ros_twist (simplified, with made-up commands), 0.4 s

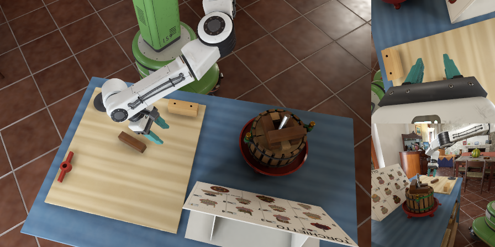R 582 -473 129, 44 27 -86, 53 -85 0, 50. Base. Camera 999 -658 1014, -39 27 -88, 65 76 -5

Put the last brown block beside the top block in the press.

twist: {linear: {x: -0.191, y: -0.133, z: -0.072}, angular: {x: -0.03, y: 0.09, z: -0.36}}
gripper: {position: 0.050}
cmd_vel: {linear: {x: 0.000, y: 0.000}, angular: {z: 0.000}}
